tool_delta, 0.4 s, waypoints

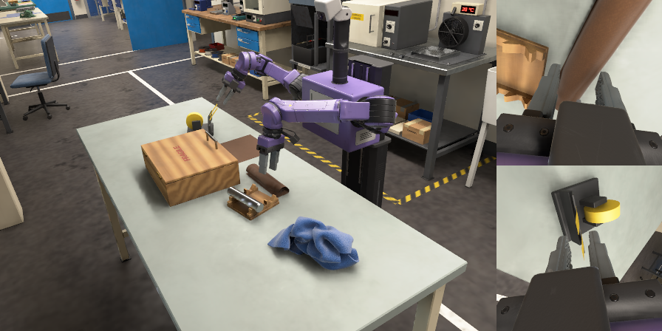R -165 605 1726, -62 79 -5, -78 -62 -7, 25. L 18 699 1233, -16 98 -11, 66 19 73, 47. Base. Camera 1644, -4 48 87, 100 8 0

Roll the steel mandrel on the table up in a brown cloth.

R500500500 L508505501504502523500 B500500500
